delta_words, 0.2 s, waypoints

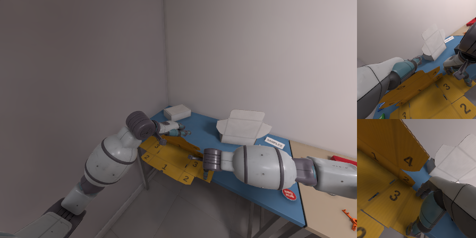R 176 645 461, 0 100 1, 44 -1 90, 95, tips 21 0 153, 30 114 155, 6 115 154. L -25 456 487, 13 98 18, -58 22 -79, 0, tips 83 -118 98, 33 -100 129, 7 -105 137. Base. Head 15 33. Camera 1547, 0 54 84, 100 0 0

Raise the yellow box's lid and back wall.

R right 1 down 9 tipaway 0 close 3t501503500i500500500m500501500 L left 8 down 55 near 12 tipnear 7 tipleft 5i500500500m500500500 B500500500
